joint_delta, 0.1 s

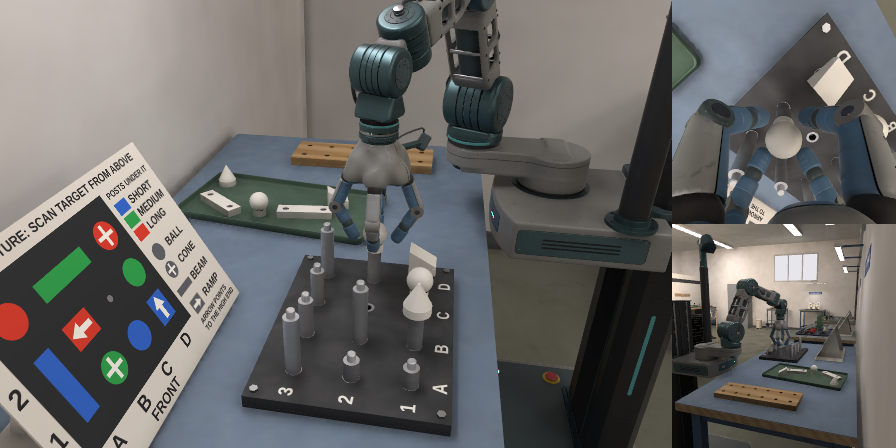R joints 3 -68 19 98 -1 62 -26, 386 351 115, 0 1 -100, -4 100 1, 51, tips 0 -35 158, 35 0 158, 0 35 157, -34 0 157. Torso joints 577. Base. Camera 296 1174 571, 16 -87 -47, -98 -18 0

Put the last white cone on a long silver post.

R502508485489499526491501t500500500i500500500m500501500r500500500 B500500500
